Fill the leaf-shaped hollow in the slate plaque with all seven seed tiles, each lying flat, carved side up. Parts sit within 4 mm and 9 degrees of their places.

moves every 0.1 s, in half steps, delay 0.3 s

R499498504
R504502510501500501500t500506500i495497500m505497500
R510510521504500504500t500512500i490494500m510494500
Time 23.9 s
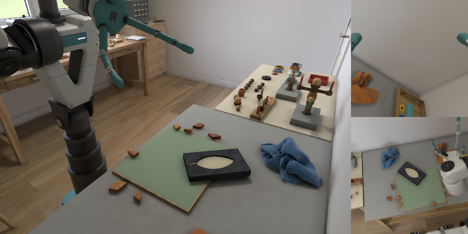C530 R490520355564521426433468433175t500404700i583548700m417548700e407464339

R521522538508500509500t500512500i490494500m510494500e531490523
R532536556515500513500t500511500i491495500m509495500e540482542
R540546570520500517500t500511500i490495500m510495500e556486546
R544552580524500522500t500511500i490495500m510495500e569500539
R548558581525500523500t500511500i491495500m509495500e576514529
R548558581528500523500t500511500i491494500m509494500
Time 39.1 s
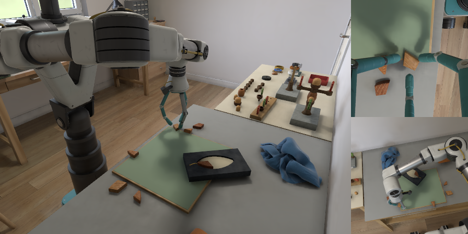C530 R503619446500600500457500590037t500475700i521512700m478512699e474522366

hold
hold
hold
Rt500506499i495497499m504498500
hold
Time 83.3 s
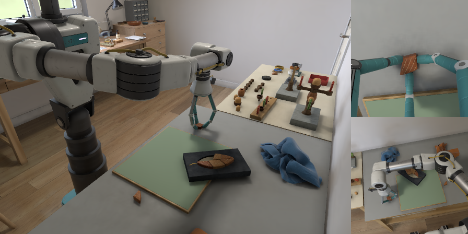C530 R526624452500600500533500406027t500481700i517511700m482510699e478543377

R499486501
R499474501
R500466497500510500500
R499464490499526501500
R500462475496548501500
R499460459493568501500
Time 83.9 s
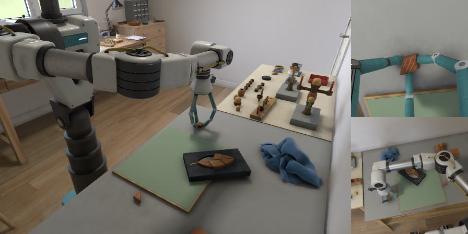C530 R526622452500600500533500406027t500481700i517511700m482510699e478543377

R501462446492580500500
R500468439490584498500
R501476438492586497500
R501480435490586496500
R501484435490586496500
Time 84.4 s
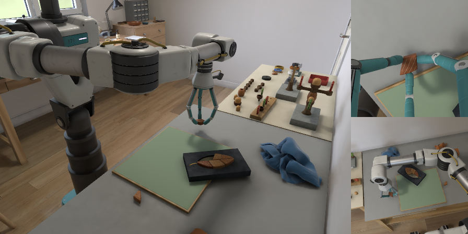C530 R526615444499600497494497400027t500481700i517511700m482510699e477538373

R500488436489586494500
R501490438489586494500
R501492438489586491500
R501492438489586491500
R501494438490586490500
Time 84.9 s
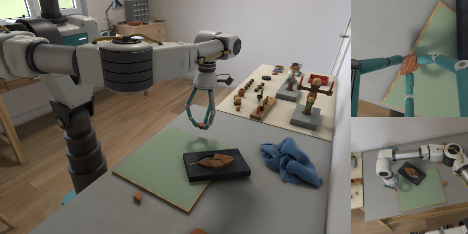C530 R526611431498600491438492422027t500481700i517511700m482510699e475534366

R501496438489584489500
R501498438489584489500
R500498436489584489500
R501500435487586487500
R502500434489586486500
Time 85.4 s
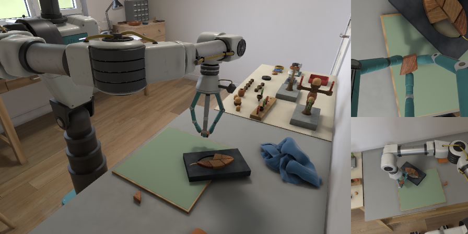C530 R527610417498599485404493472027t500481700i517511700m482510699e472532360

R502502434488584484500
R501502435489578483500
R501504441489570486500
R501504452492556489500
R501504466494540491500
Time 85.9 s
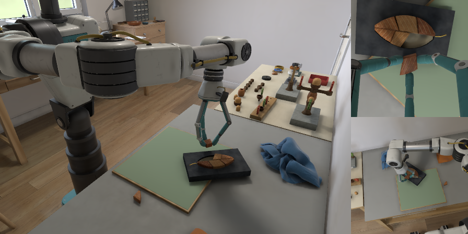C530 R527611403496598479405503532027t500481700i517511700m482510699e469531354

R502502482497524494500
R499500493497512497500
hold
hold
hold
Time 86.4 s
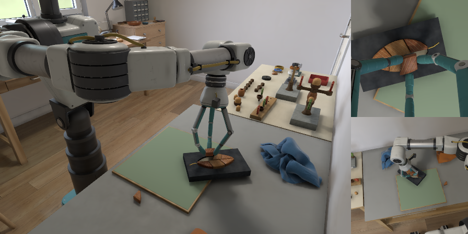C530 R527612394496597476421511560027t500481700i517511700m482510699e467531350

R500498503
hold
R501498504
hold
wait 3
R499502504
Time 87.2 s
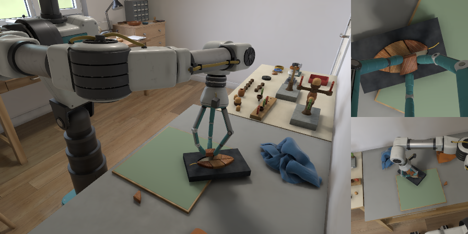C530 R527612394496597476422512561027t500481700i517511700m482510699e467531350

R499504504
R499510504
R500512503
R500514503
R500512503
R500510503
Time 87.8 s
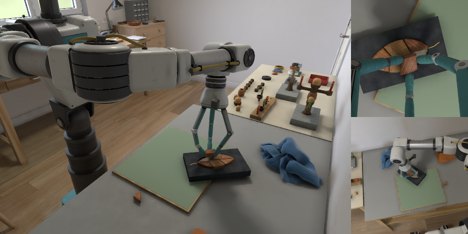C530 R527613394496597476422512561027t500481700i517511700m482510699e467531350

R499506501
R499504501
hold
hold
hold
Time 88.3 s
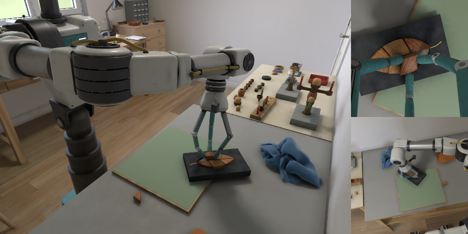C530 R527615394496597476422512561027t500481700i517511700m482510699e467533350

Rt500501500i499498500m500499500
Rt500501500i500500501m500500501
Rt500499500i501501500m499501500
Rt500498500i501501500m499501500
Ri502501499m498501499
Rt500498500
Rm500499500
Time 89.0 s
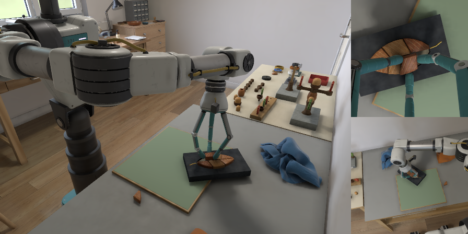C530 R527616394496597476422512561029t500480700i518511701m482511700e467533350

Ri501499500m500500501
Ri500499500
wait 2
R500480503
R496466501500498500500
R482460493503494500500
R461470480506486503500
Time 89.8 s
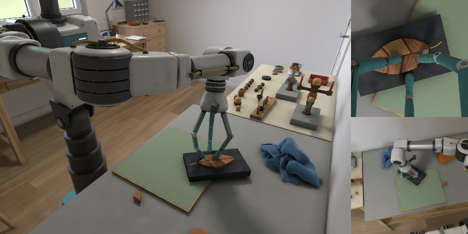C530 R527616394496597476422512561033t500478700i520511700m480511700e467533350

R431480458510472504500
R405488439513460507500
R385492428515452507500
R375496423515448507500
R375502423517446506500
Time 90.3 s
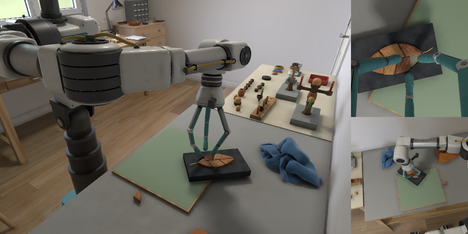C530 R522610391496597478418510556033t500478700i520511700m480512700e463530344

R375508423517444506500
R377514425517444506500
R378520426517444503500
R386528432516450502500
R399534439513456502500
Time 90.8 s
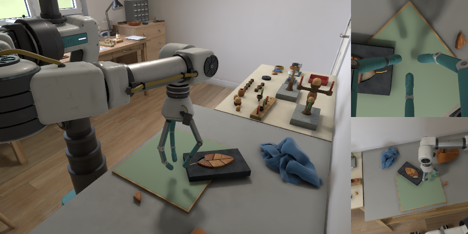C530 R498610376499599488403502523033t500478700i520511700m480512700e438532320

R426534455510466502500
R451532472507476502500
R476520487
R489510497501494501500
hold
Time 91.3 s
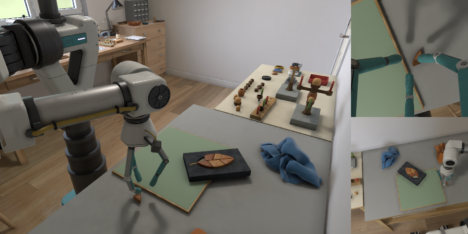C530 R476616362500600499401500489033t500478700i520511700m480512700e409537307

hold
hold
R501504504499498499500
R503512506499496499500
R503518506
R501522504
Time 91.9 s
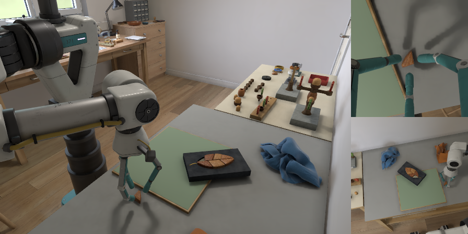C530 R473619361500600501401500483033t500478700i520511700m480512700e404539306

R501520501
R499516501
hold
hold
hold
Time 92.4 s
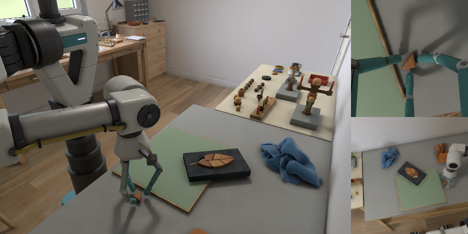C530 R474623361500600500402500481033t500478700i520511700m480512700e405540306

hold
Rt500506500i495497500m505497500
hold
Rt500506500m505497500
Rt500506500i495497500m505497500
Rt500506500m505497500
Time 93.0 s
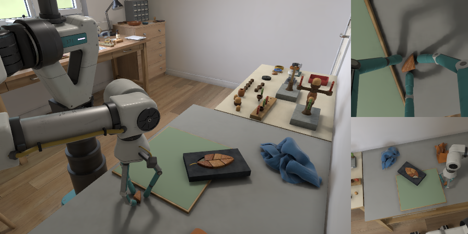C530 R474624361500600500402500481027t500481700i517510700m482510700e405541306

Rt500506500i495497500m505497500
Rt500503498i497498498m504498498
Ri497498498m503498498
Rt500502498
hold
hold
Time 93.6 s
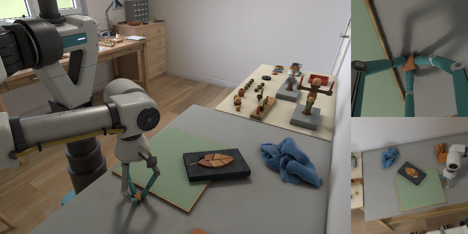C530 R474624361500600500402500481017t500487701i513508700m487508701e405541306

R500486503
R501474504499498501500
R504464507497488500500
R511462511496472499500
R528460523493450496500e532476508
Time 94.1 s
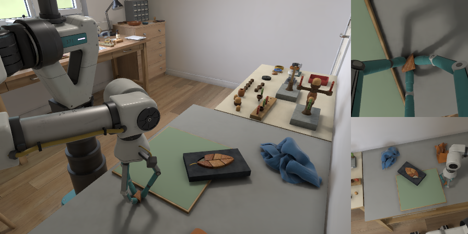C530 R474623361500600500402500481017t500486699i513508699m487508700e405541306

R545458535492430494500e548472512
R557462545489416494500e566472519
R563470548486412494500
R564478549485410496500
R564484549485410496500
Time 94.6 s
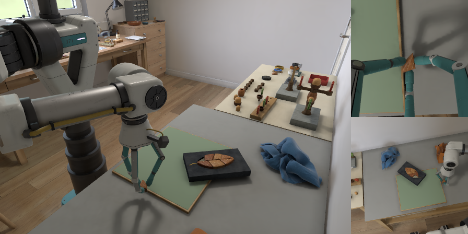C530 R479616364503600497411501453017t500486699i513508699m487508700e410537307

R564486549483410497500
R563490548482410498500
R563492548480410500500
R563494548479410501500
R564496549477412502500e567478543
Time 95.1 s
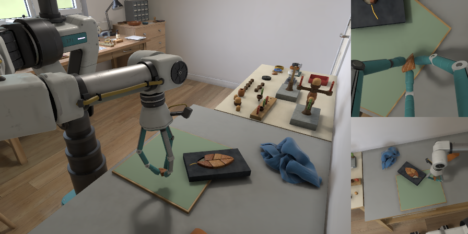C530 R493612373510599490457495410017t500486699i513508699m487508700e426533313

R564496549476412504500
R567498549474412505500
R566500550474412505500
R566502548474418505500
R560504545477426505500
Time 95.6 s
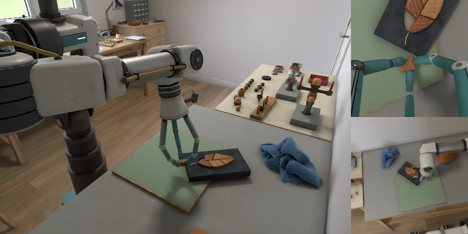C530 R506611382517597483518480404017t500486699i513508699m487508700e441529322

R548506537480442505500
R535504527484458504500
R520502517491476503500
R508500509
hold
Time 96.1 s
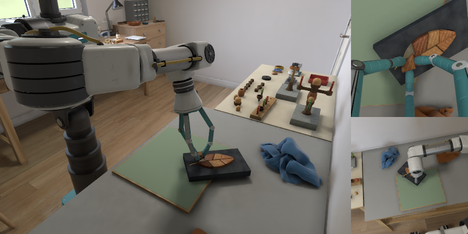C530 R519612390523595478564468430017t500486699i513508699m487508700e453526333

hold
hold
R496502504
R493506504
R494512503
R497516503
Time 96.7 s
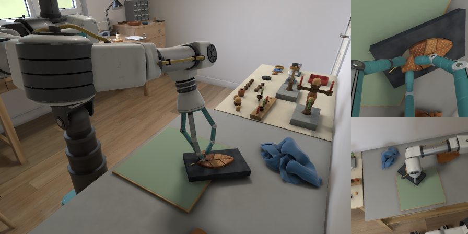C530 R521612391524594477570467436017t500486699i513508699m487508700e455525336

hold
R500508503
hold
R500502503
hold
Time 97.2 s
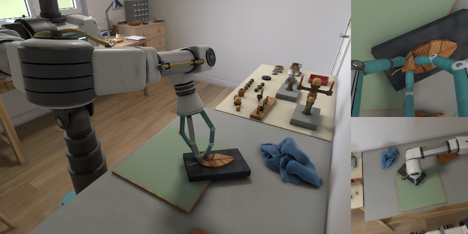C530 R520615392524595477569467436017t500486699i513508699m487508700e456527335

R500500503
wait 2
Rt500501500i499499500m501499500
Rt500501500i500500501m500500501
Rt500499500i501501500m499501500
Rt500498500i502501500m498501500
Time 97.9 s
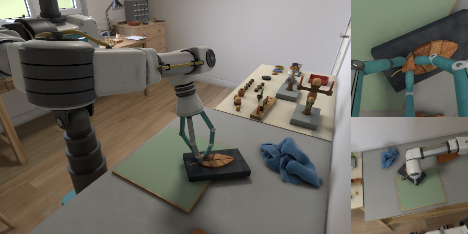C530 R520616392524594477569467436017t500486699i513508699m487508700e456527336

hold
Rm498501500
hold
Rm498501500
Ri501501500
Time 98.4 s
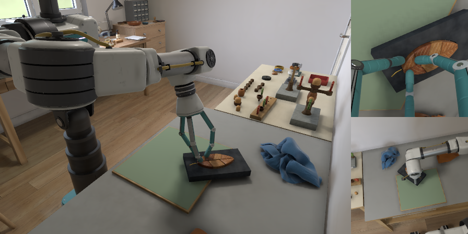C530 R520616392524594477569467436020t500484700i515509700m486508700e456527336

hold
Ri502501500
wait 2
R494478506t500494500i504502500m496502500
R489452511501500496500t500488500i509505500m491505500
R480418508506496483500t500484500i513507500m487507500
R470396504512494469500t500483500i515508500m485508500
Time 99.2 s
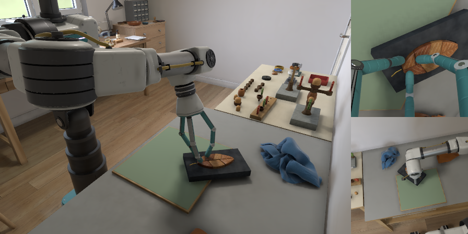C530 R520616392524594477569467436023t500484700i517510700m484510700e456527336

R459386498516492459500t500483500i515509500m485509500
R451388495519494456500t500483500i515509500m485509500
R442398495518494458500t500483500i516509500m484509500
R442410495516494462500t500483500i516509500m484509500
R445434498512494469500t500483500i516509500m484509500
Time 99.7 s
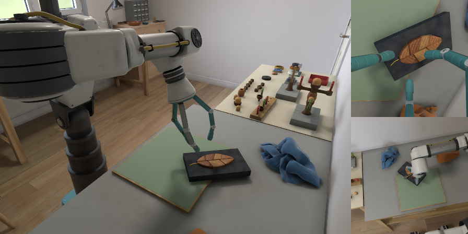C530 R517600393537591483566461436065t500461700i534519700m467519700e447520328

R455456499509496478500t500483500i515509500m485509500
R472478500t500483500i515509500m485509500
Rt500483500i515509500m485509500
Rt500483499i515509499m485508499
Rt500483499i515509499m485508499
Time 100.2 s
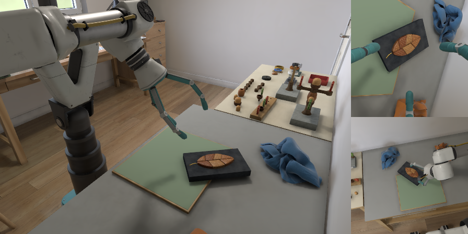C530 R507583392560580495558452434122t500433700i559534700m442534700e427516316

R499498504t500488500m489506500
hold
Rm499501500
hold
hold
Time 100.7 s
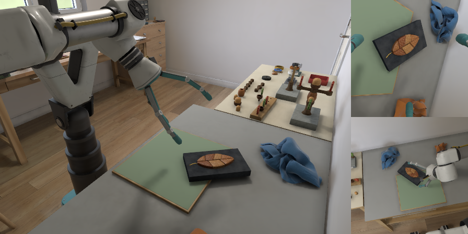C530 R506582392561579495557452433175t500405699i583548699m418547699e425516315

R500498503
hold
hold
hold
hold
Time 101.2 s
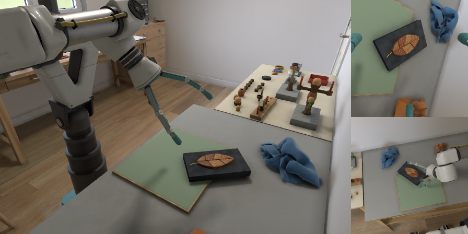C530 R506582392561579495557452433175t500404700i584549699m417548699e425516315

hold
hold
hold
hold
hold
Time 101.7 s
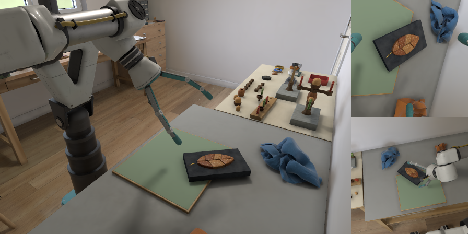C530 R506582392561579495557452433175t500404700i584549699m417548699e425516315

done
